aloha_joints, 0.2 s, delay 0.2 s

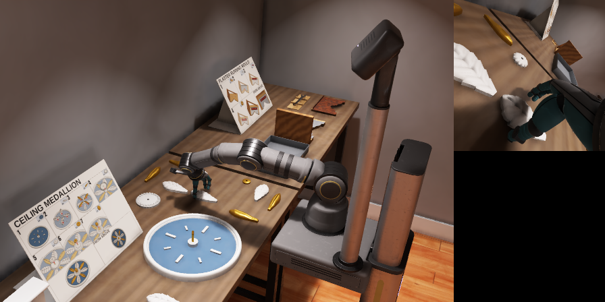R joints -14 73 -30 57 -9 58 101, 595 -116 27, 0 0 -100, -5 -100 0, 70, tips 13 -2 105, 18 81 105, 3 81 105. Torso joints 586. Base. Camera -225 1363 1146, 38 -79 -48, -89 -45 4
[-0.246, 1.276, -0.531, 0.986, -0.159, 1.008, 1.770, 0.87, 0.013, -0.002, 0.105, 0.018, 0.081, 0.105, 0.003, 0.081, 0.105, 0.586, 0.000, 0.000, 0.000]

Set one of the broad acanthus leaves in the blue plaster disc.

[-0.235, 1.332, -0.527, 0.944, -0.152, 1.005, 1.791, 0.87, 0.013, -0.002, 0.104, 0.018, 0.081, 0.105, 0.003, 0.081, 0.105, 0.586, 0.000, 0.000, 0.000]
